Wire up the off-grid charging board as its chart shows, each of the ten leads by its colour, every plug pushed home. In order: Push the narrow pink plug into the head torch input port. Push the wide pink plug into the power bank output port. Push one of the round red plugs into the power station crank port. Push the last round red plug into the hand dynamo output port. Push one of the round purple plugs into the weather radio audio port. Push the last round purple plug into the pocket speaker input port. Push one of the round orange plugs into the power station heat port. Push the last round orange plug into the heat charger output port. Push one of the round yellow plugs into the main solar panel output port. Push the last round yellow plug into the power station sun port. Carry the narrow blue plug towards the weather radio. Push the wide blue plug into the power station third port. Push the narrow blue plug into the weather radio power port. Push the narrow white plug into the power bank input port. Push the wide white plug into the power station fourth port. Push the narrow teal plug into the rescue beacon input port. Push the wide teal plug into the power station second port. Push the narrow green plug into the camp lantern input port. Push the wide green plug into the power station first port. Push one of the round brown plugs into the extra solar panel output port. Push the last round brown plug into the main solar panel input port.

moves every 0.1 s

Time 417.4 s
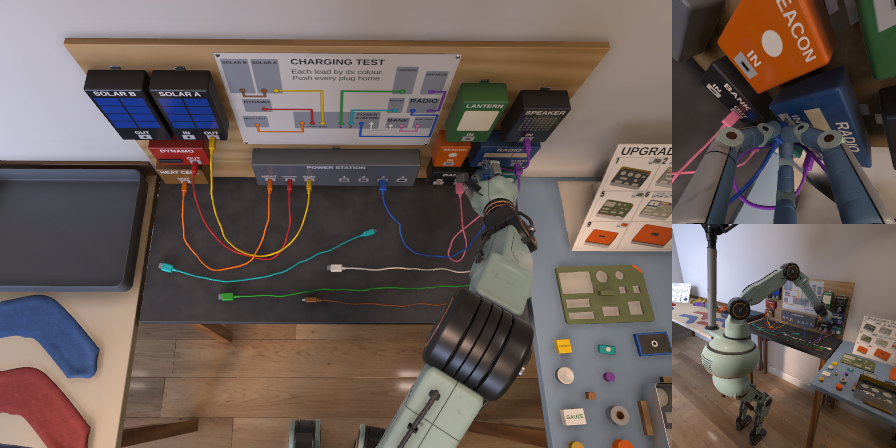C569 R587735370510555583589458518005t500487646i504503642m489509646e542641267

R500501503
R500501503
hold
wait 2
R500501504
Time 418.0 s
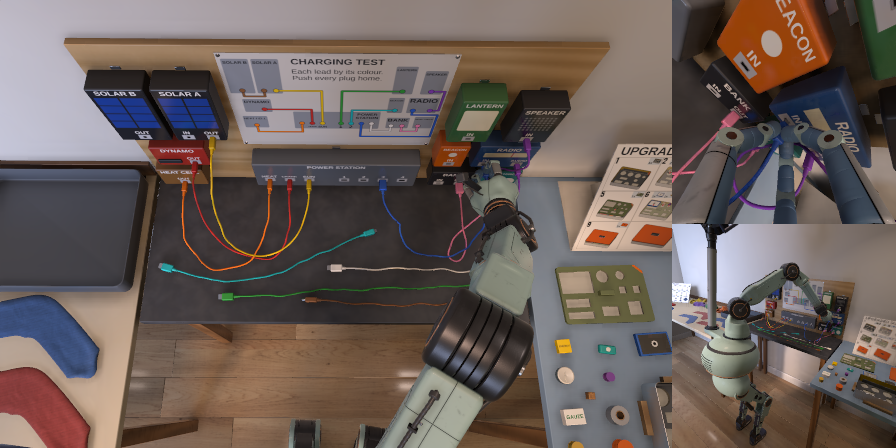C569 R587735370510555583589458518005t500487646i504503642m489509646e542641267

hold
R499501504
hold
R500501504
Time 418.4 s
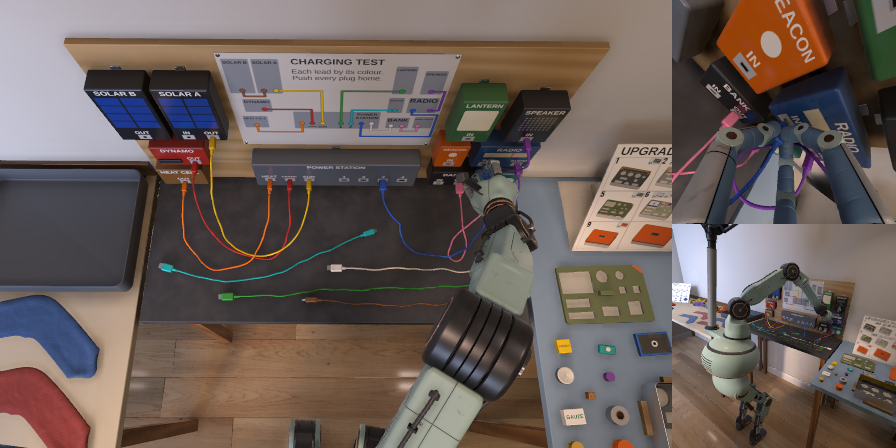C569 R587735370510555583589458518005t500487646i503503642m489509646e542641267

hold
hold
Rt500512494i493495495m516488490
R499501505t500513494i492495495m517487489
hold
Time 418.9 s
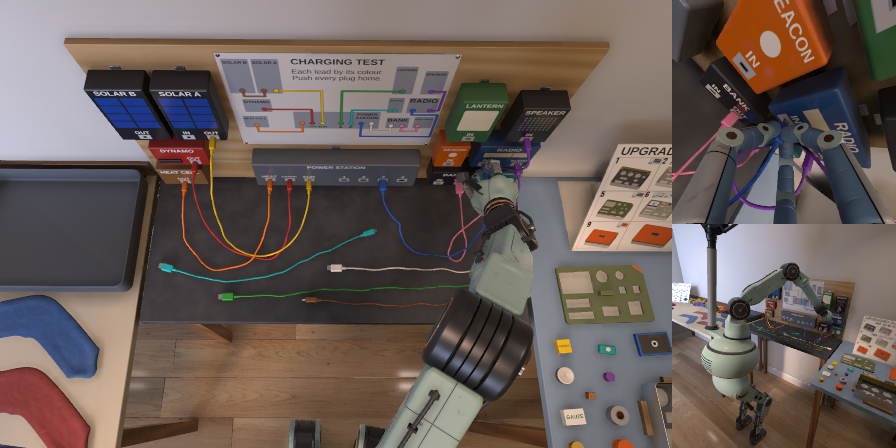C569 R587735370510555583589458518004t500487646i503503642m490509646e542641267

R500502505
R500502505
hold
hold
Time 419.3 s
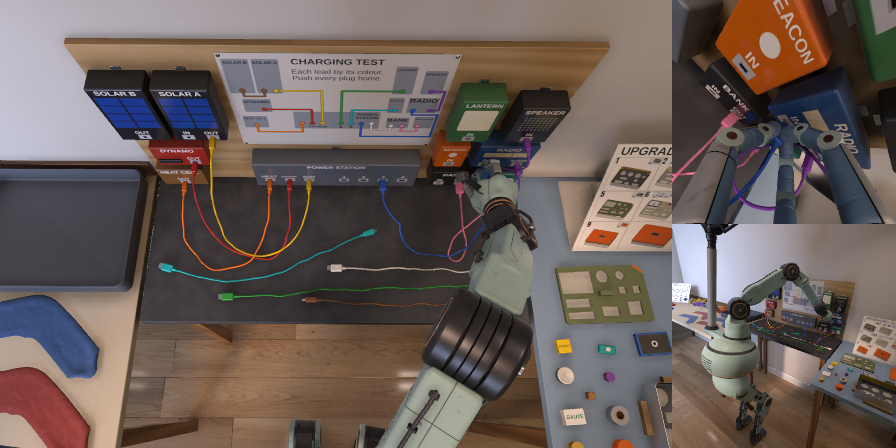C569 R587735370510555583589458518004t500487646i503503642m490509646e542641268

hold
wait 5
R500502505
hold
R499502506
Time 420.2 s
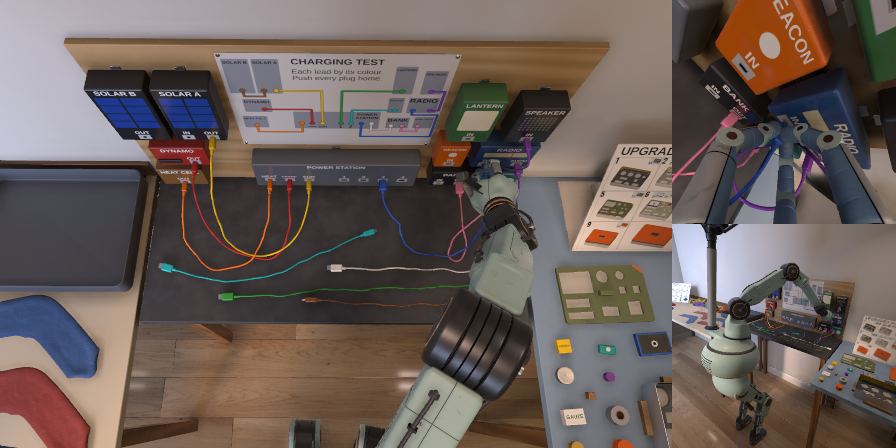C569 R587735371510555583589458518004t500487646i503503642m490509646e542641268

hold
R500502505
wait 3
Rt500512494i495496496m515488490
R500502504
R500502503
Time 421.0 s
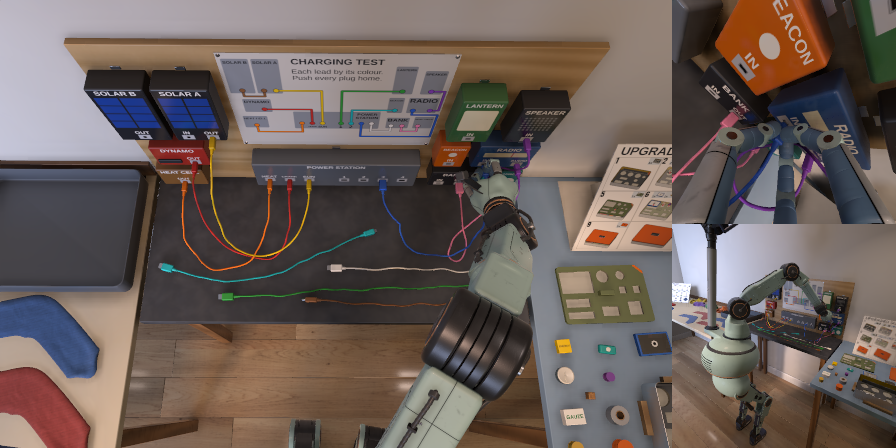C569 R587735371510555583589458518004t500487646i503503642m490509646e542641268

R500501502t500511495i496496497m514489491
R500501501
hold
hold
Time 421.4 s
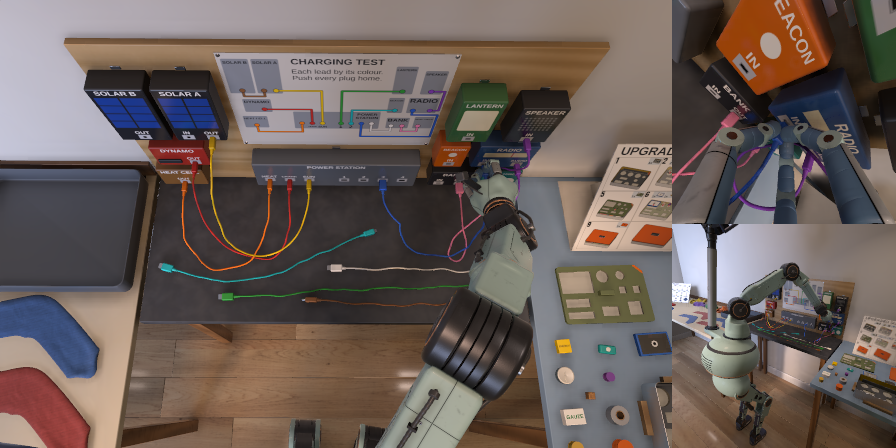C569 R586735370510555583589458518004t500487646i503503642m490510646e542641267

hold
R500501501t500510495i496497497m513489492
R500501500i497497498m512489493
R500500499t500505497i501500500m507492495
R500500499t500497499i509504503m498497498
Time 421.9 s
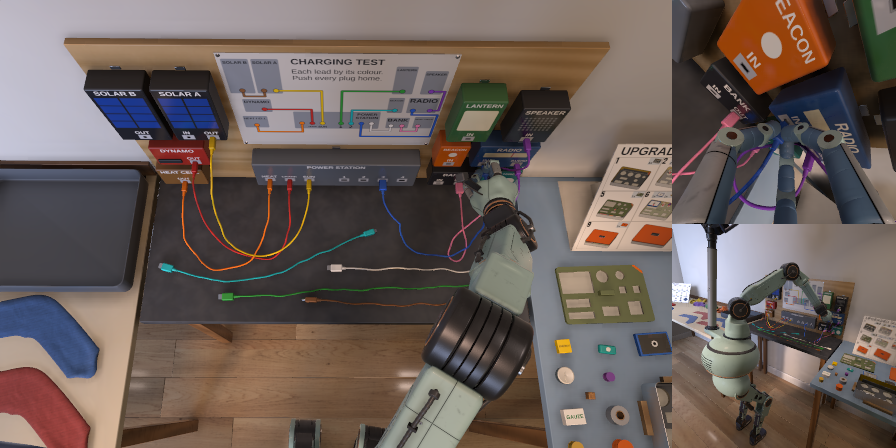C569 R586735370510555583589458518006t500487646i504503642m490510647e542641267

Rt500492500i515508504m492501500
Rt500492501i514508504m490501501
R500500499t500493501m491502501
R500500499t500497501m496501501
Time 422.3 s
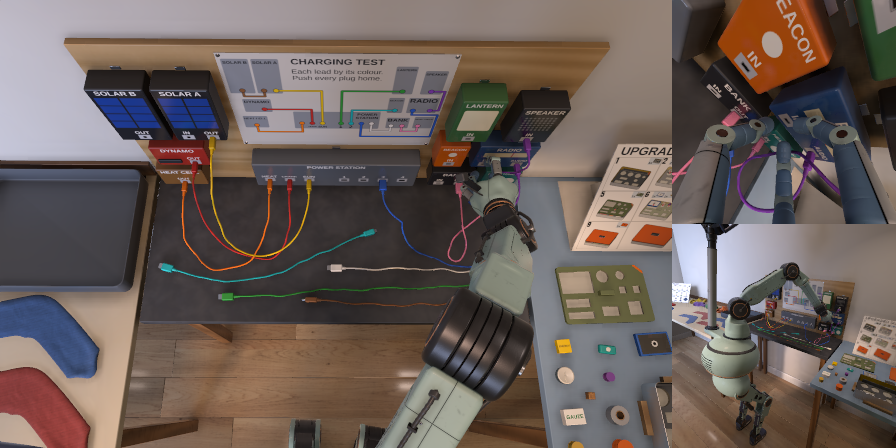C569 R587735370510555583589458518028t500477647i518511646m480511647e542641267

R500499498m499501500
R500499498t500501500m501500500
hold
hold
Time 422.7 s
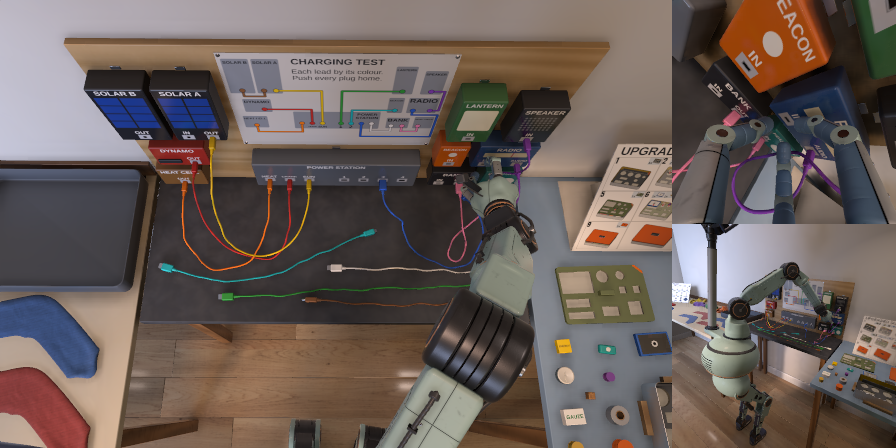C569 R587734369510555583589458518028t500478647i519511647m481511647e542640267

hold
hold
hold
hold
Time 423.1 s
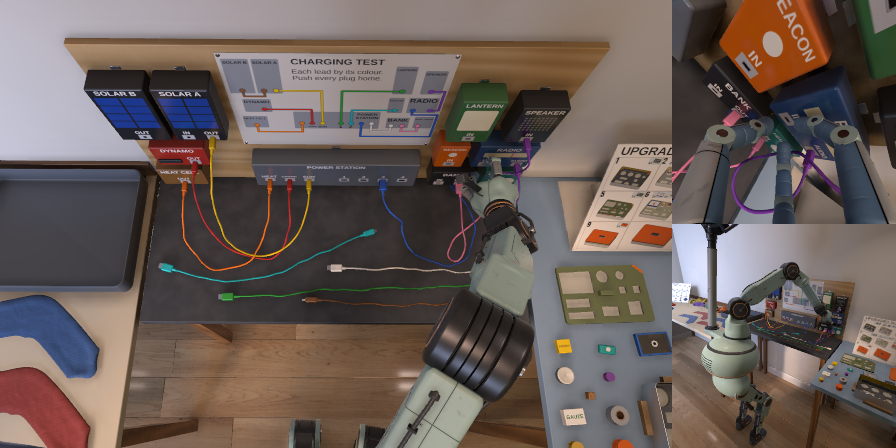C569 R587734369510555583589458518028t500478647i519511647m481511647e542640267

hold
hold
hold
R500500490499500500500t500501500i499499500m501500500
R498500479t500502499m502499499
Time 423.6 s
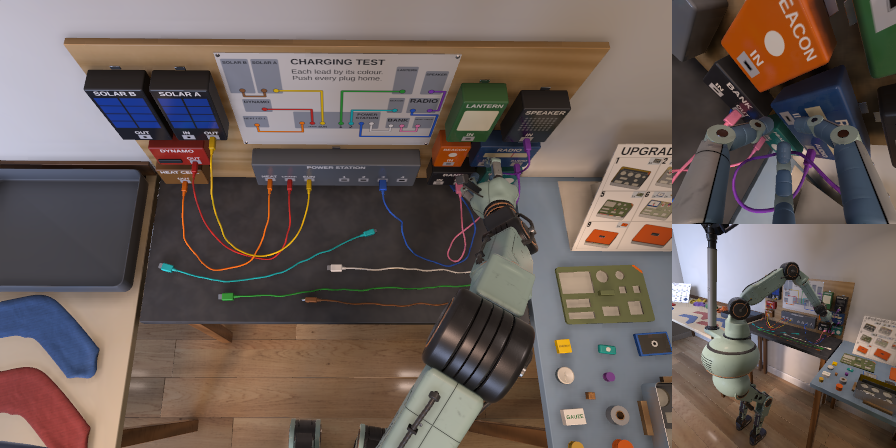C569 R586735368510556582589458518028t500478647i519511647m481511647e542639266

R490499474t500501500m501500500
R481501474499499501500
R470502473
R462503472499499500500
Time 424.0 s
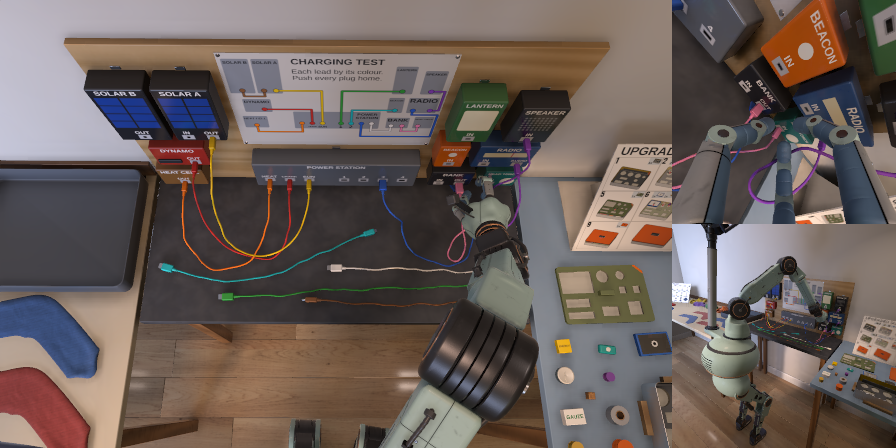C569 R578735356509557582589459519026t500479647i518510647m482511647e538632262

R459503472499499500500
R462506471499498501500
R473515468
R487524468499499501500
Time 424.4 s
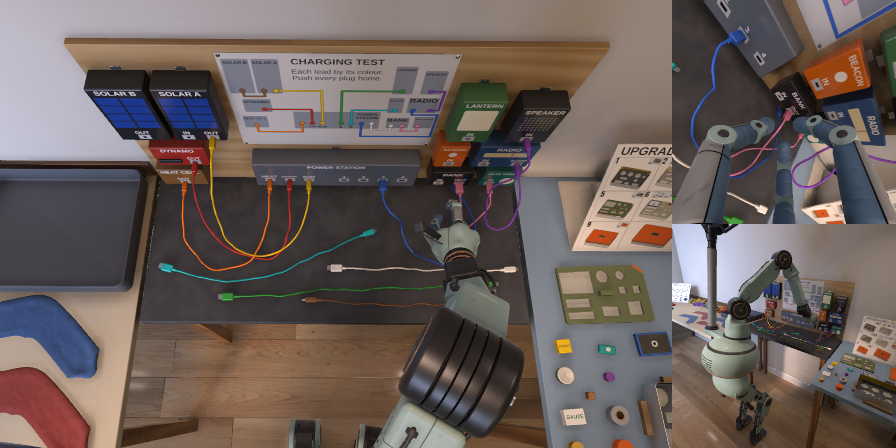C569 R563738343507557582589459521026t500479647i518510647m482511647e533626259

R511527481
R532525497499498500500
R542521507
R543517511499499501500
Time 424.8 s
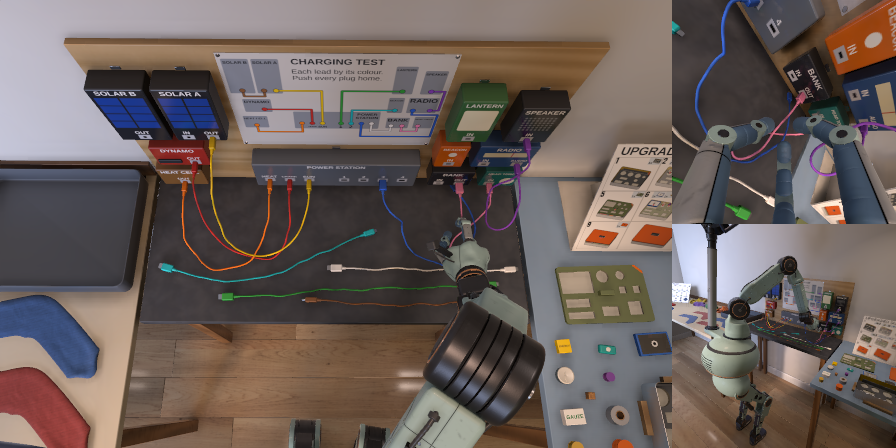C569 R573749339506558581589460523026t500479647i518510647m482511647e542634262

R535514510
R526514507
R514514504
R505513501500500500500
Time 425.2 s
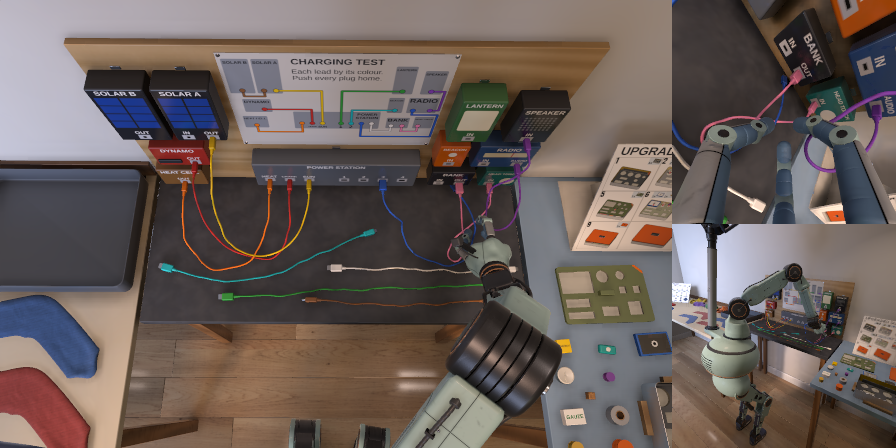C569 R585755343504559581589461524026t500479647i518510647m482511647e550642264

R501509500
R500505500
R500502500
hold
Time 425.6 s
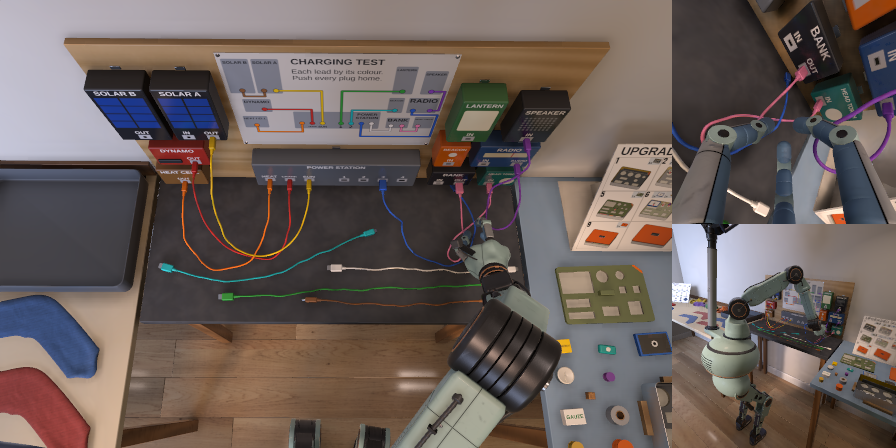C569 R585758343504559581589461524026t500479647i518510647m482511647e551645264

hold
hold
hold
R501506500499503500500t500503499i497498499m503498499
R502512501499505500500t500506498i493496497m507496497
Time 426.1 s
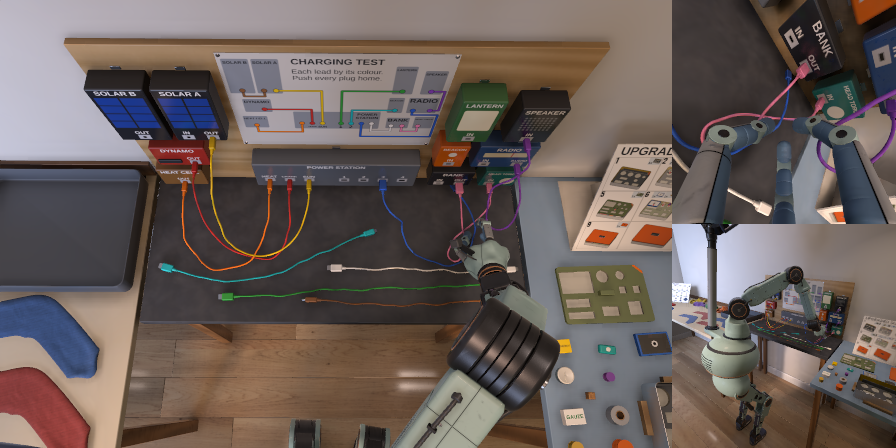C569 R586760343507559580589461522023t500481646i517509646m483510646e551645265

R501516501500506500500t500502499i498499499m502499499
R501516501500506499500t500504499i495498498m505497498
R501515500500504499500t500499501i501501501m499500501
R500513500t500503499i497498499m504498499
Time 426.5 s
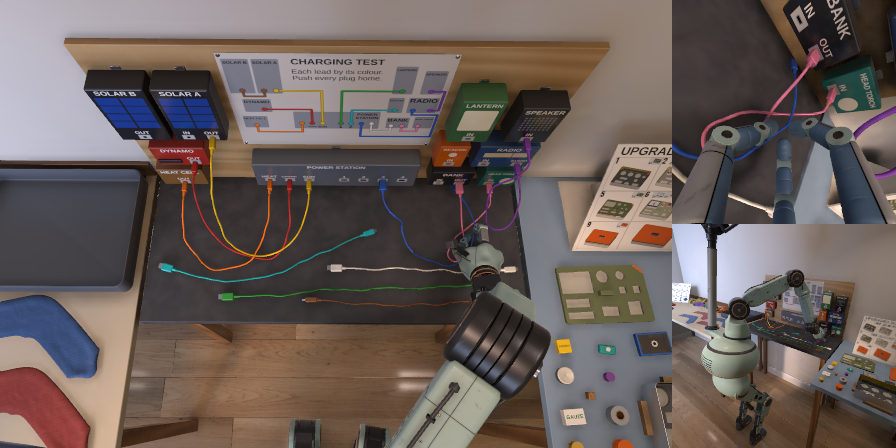C569 R586766343512559580590460516015t500484646i513508645m487508645e551650268

R500508500t500498501i503502502m497502502
Rt500502500i499499500m502499500
Rt500498501i502501501m497501501
Rt500503501i498499501m503498501
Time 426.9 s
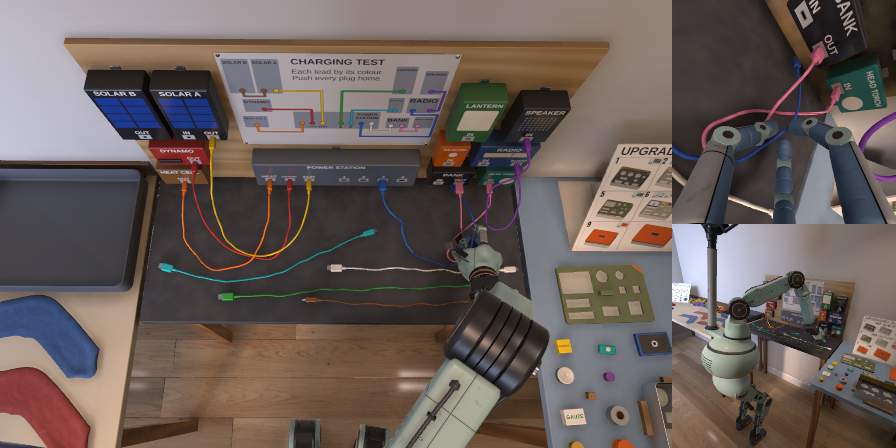C569 R586767343513559580590460515015t500484646i514508646m487508646e551651269

Rt500503501i498499501
Rt500504500i497498500
Rt500505500i496498500m505497500
Rt500505500i496498500m505497500
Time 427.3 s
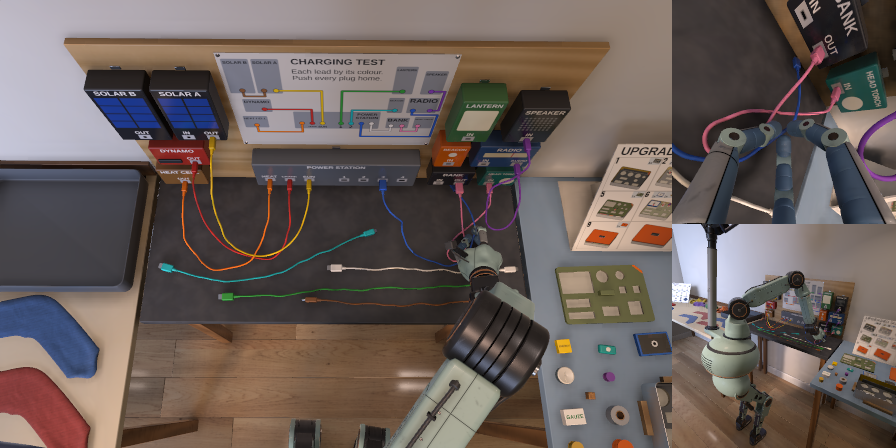C569 R586767343513559580590460516006t500489647i510506646m491505647e551651269

Rt500505500i496498500m505497500
Rt500505500i496498500m505497500
Rt500506499i496497500m506496499
Rt500507499i496497500m507496498
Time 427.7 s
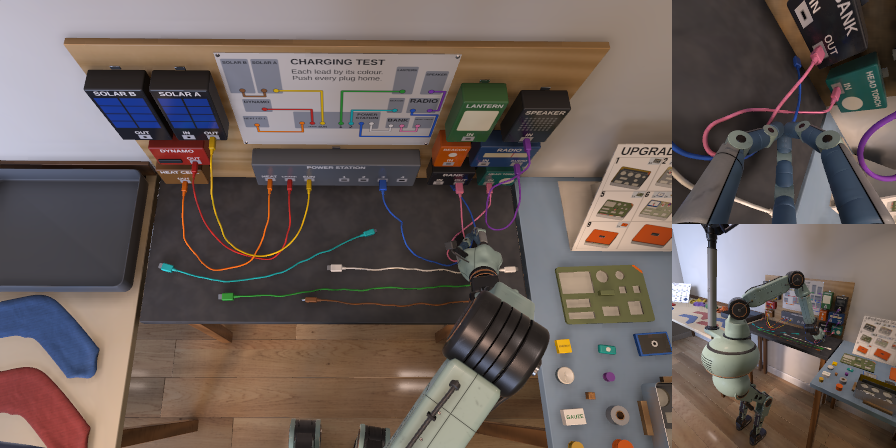C569 R586767343513559580590460516001t500492648i507504647m493505649e551651269

Rt500508499i495497500m507495498
Ri494496499m504497498
Rt500506497i496497497m506495496
Rt500511494i490494494m512492493
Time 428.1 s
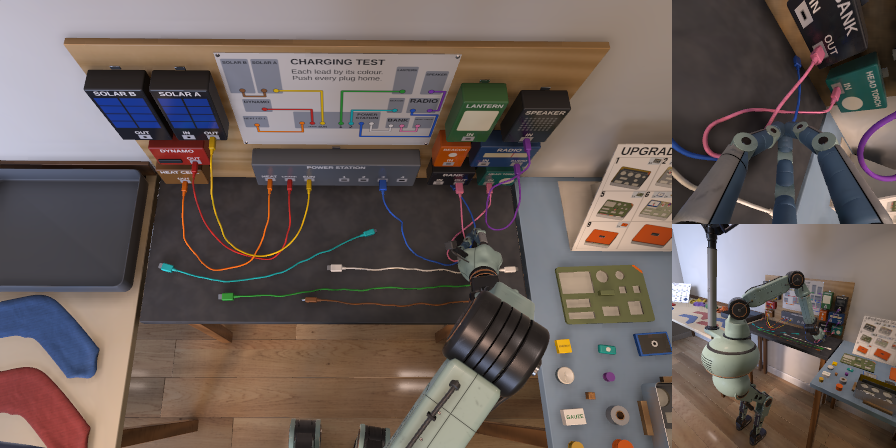C569 R586767343513559580590460516000t500493649i506504648m493505649e551651269

Rt500513493i487492492m516489491
hold
hold
hold
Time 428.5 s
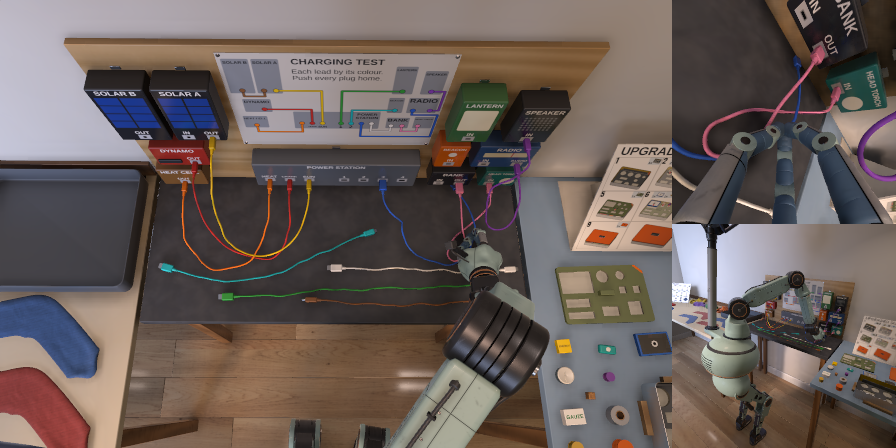C569 R586767343513559580590460516000t500494649i506504648m494505650e551651269

hold
hold
hold
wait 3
R500498500t500511494i490494493m513492491
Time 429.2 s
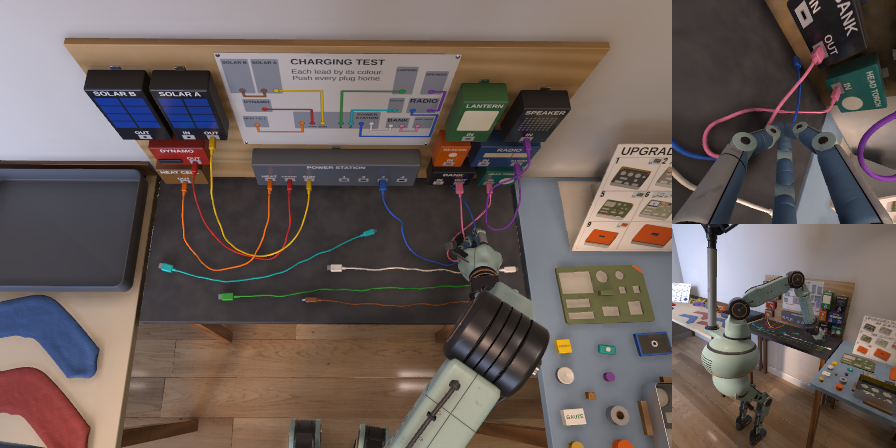C569 R586767343513559580590460516000t500494649i506504648m494505650e551651269

R500497500t500502496i497498496m504496494
Rt500493498i506503498m494502497
Rt500490498i509505499m491504498
R502502500t500490499m491504499
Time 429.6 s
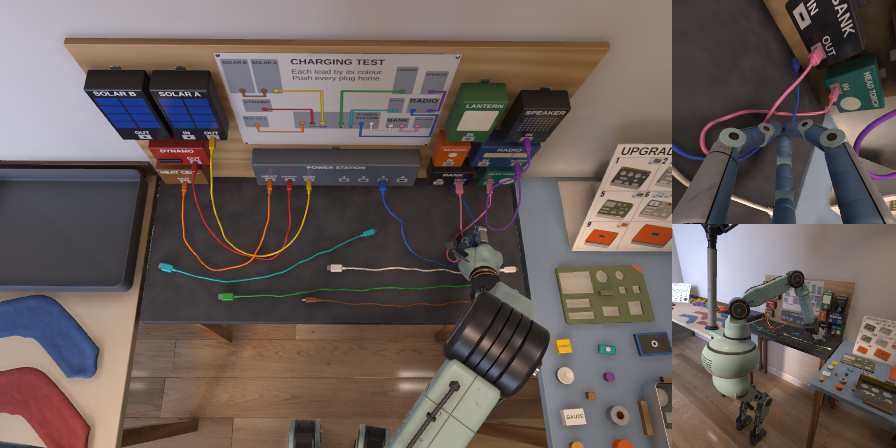C569 R586767343513559580590460516011t500486647i511506646m488507647e551651268

R503504500t500494500m494503500
R502506500t500498500m498501500
R500507500
R500506500
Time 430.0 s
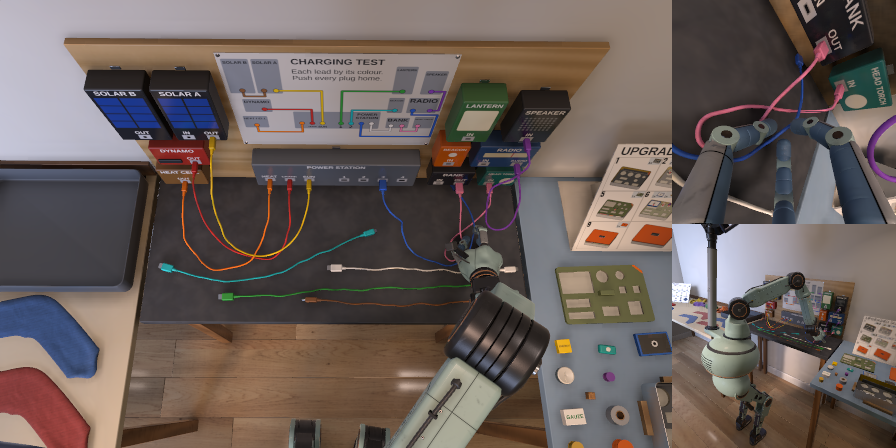C569 R587769343512559580590460516019t500482646i515509647m485509647e552653269

R500505500
R500503500
hold
hold
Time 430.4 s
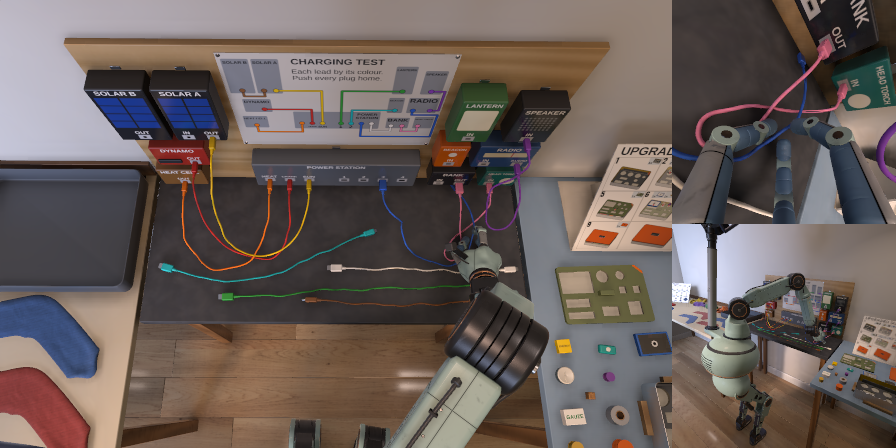C569 R587770343512559580590460516019t500482646i515509647m485509647e552654269

Rt500505500i495497500m504498500
hold
Rt500505500i495497500m505498500
Rt500505500i495497500m505497500
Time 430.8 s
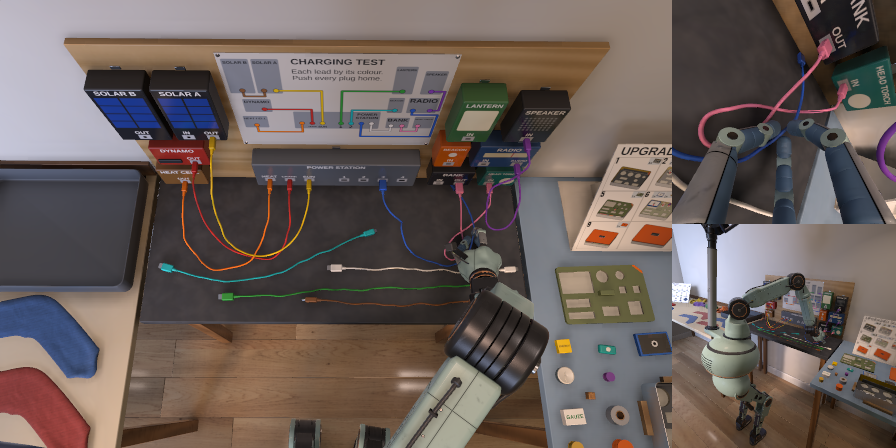C569 R587770343512559580590460516009t500487647i511506647m489507647e552654269

Rt500505500i495497499m505497500
Rt500505500i494497499m505497500
Rt500505500i494497499m505497500
Rt500506499i494497499m506496499
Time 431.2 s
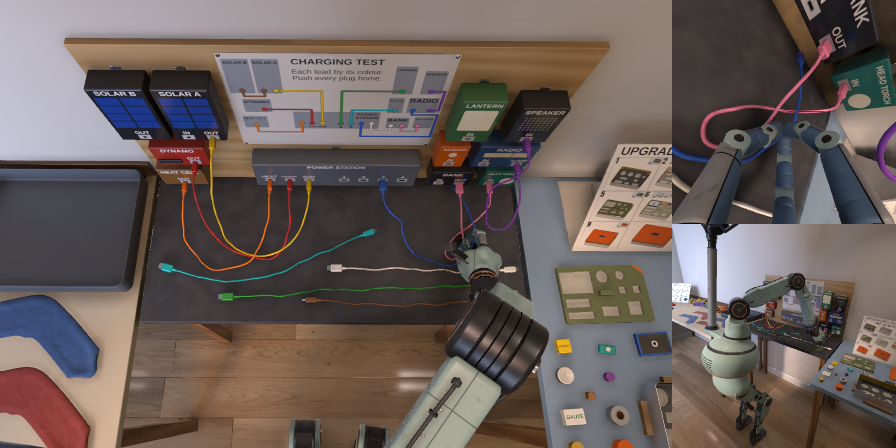C569 R587770343512559580590460516003t500490648i507504648m492505648e552654269

Rt500508499i494496499m507496499
Rt500504498m504497498
Rt500509496i492495496m509494495
Rt500513493i487492492m514491491
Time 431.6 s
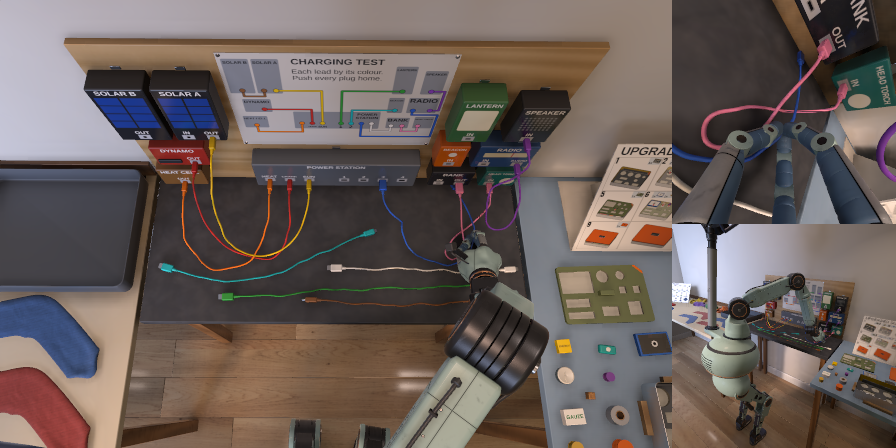C569 R587770343513559580590460516000t500491649i505503649m493505649e552654269

Rt500513494
hold
hold
hold
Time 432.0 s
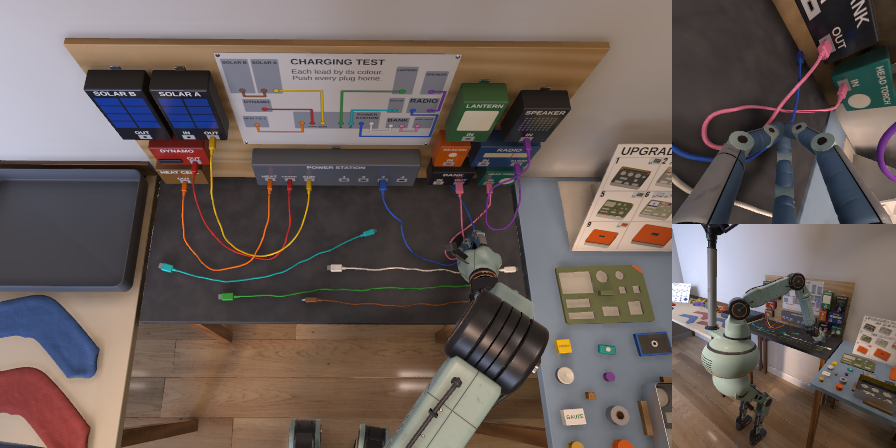C569 R587770343512559580590460516000t500492649i505504648m493504648e552654269

hold
hold
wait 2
R500492500500499500500
R500483500500497500500
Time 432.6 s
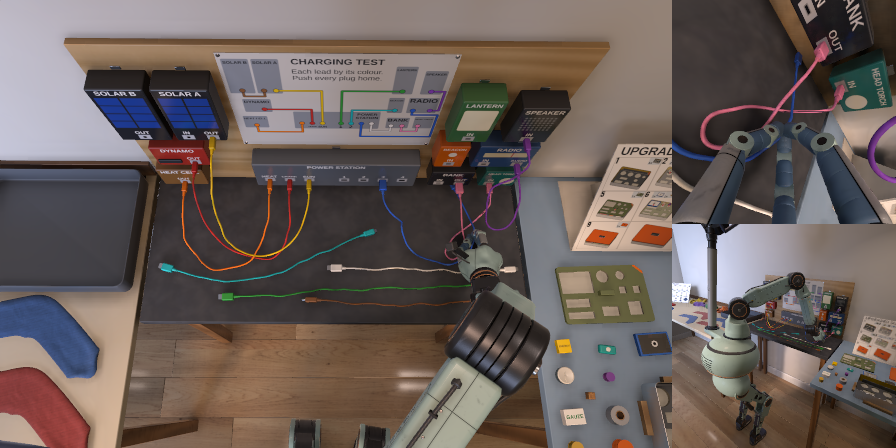C569 R587768343512559580590460517000t500492649i505503648m494504648e552653269

R500479500500496500500
R499478500500496501500
R498477500500496501500
R498475500500496500500
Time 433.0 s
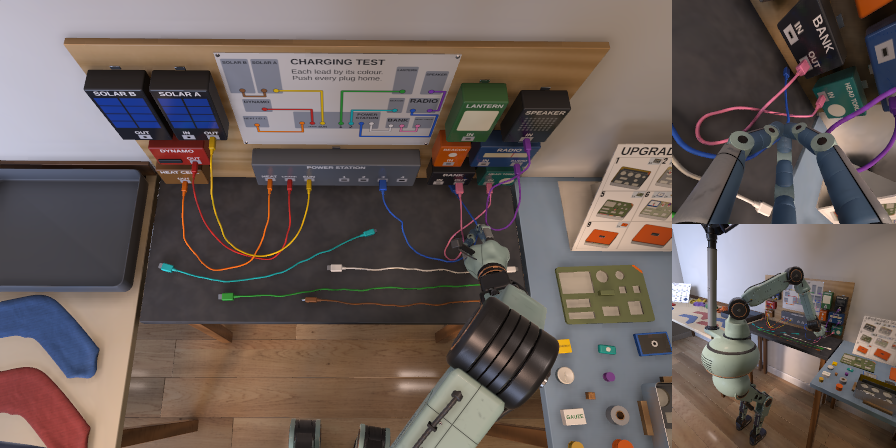C569 R586758343506559580589461522000t500492649i505504648m494504648e551646265

R497471500500495500500
R496469499500495500500
R495469499500496500500
R495469499500496500500
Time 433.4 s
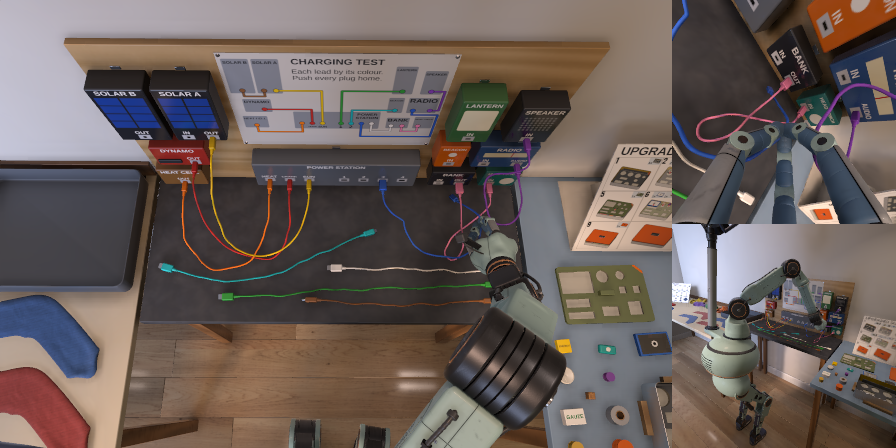C569 R584745342502559581588460527000t500492649i505503648m494504648e548637260

R494468499500495500500
R493469499500495500500
R493469499500495500500
R493470498500496500500
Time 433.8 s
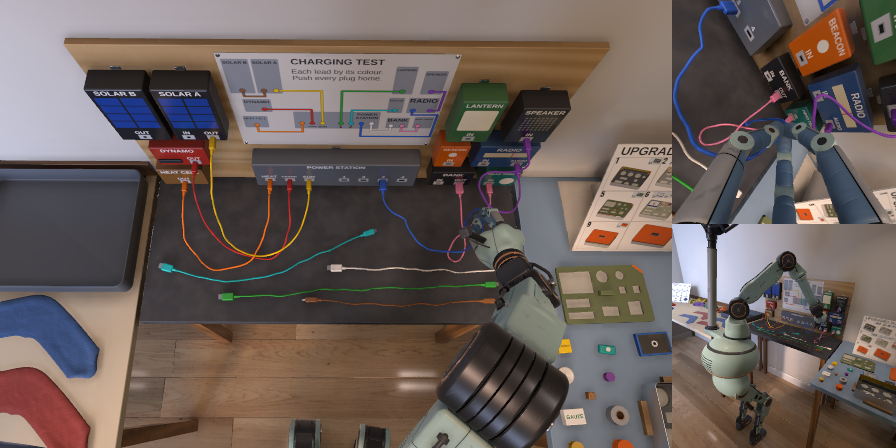C569 R581731342496559580585460534000t500492649i505503648m494504648e543628255

R494474498500497501500
R495480499500497501500
R497488500
R498494500500499500500
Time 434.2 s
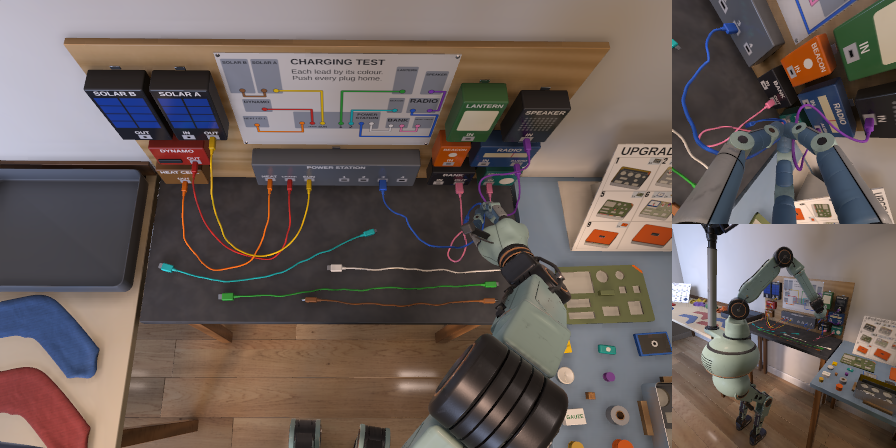C569 R579724341493559580585461536000t500492649i505503648m494504648e540623251

R499498500
R500499500500499500500
R500500500
hold
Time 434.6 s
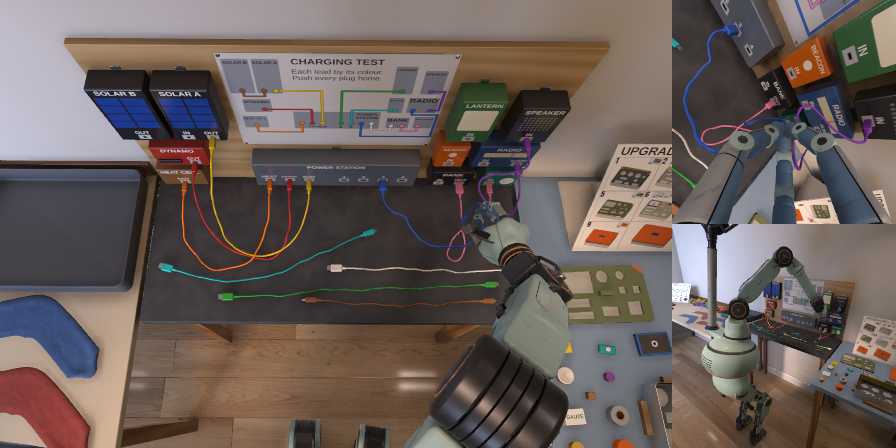C569 R579723341492559580584461537000t500492649i505503648m494504648e540623251

hold
hold
R495499493
R490499486
R487498484
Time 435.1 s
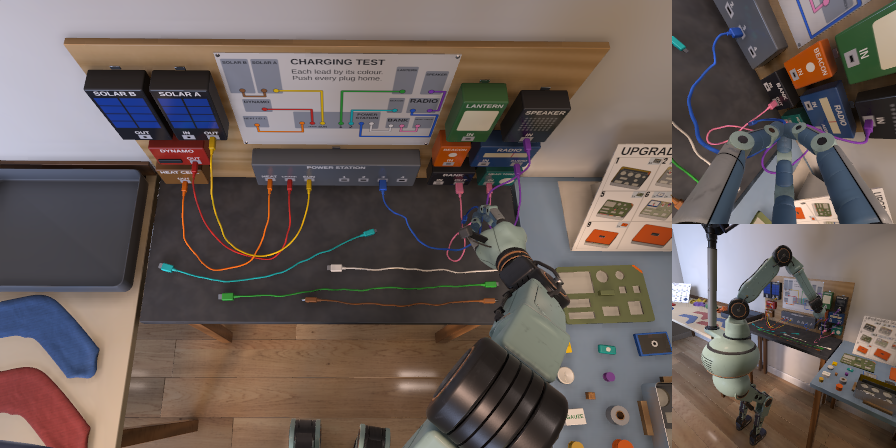C569 R577723338493559580584461537000t500492649i505503648m494504648e538621249

R485499486
R480501491
R477502497
R476504503
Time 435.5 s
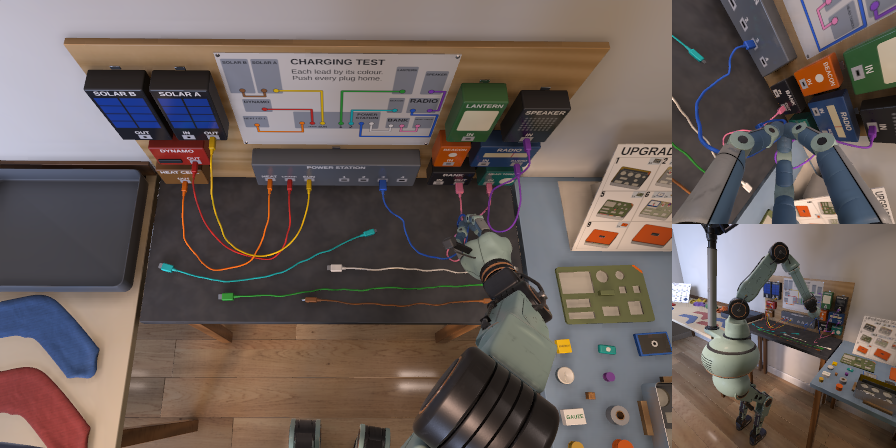C569 R569723334493559580584461537000t500492649i505503648m494504648e534617247

R476506508
R482510513
R487513517
R490515519
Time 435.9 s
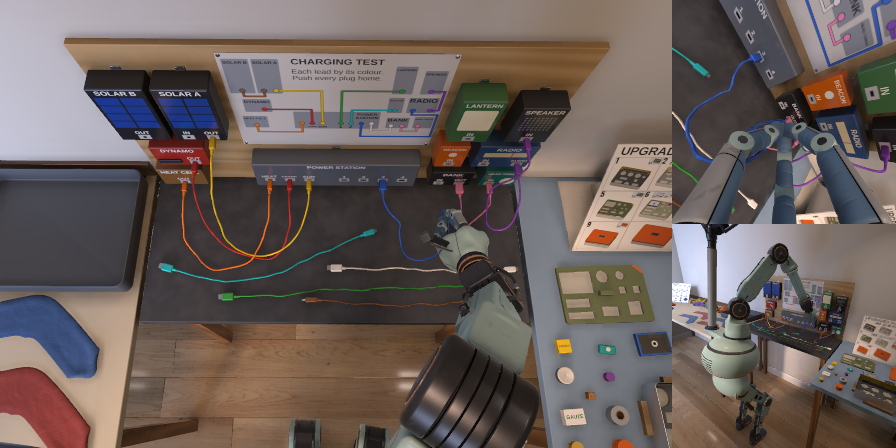C569 R560727340493559580584461537000t500492649i505503648m494504648e532619251

R492515519
R495513518
R495511515
R497507509
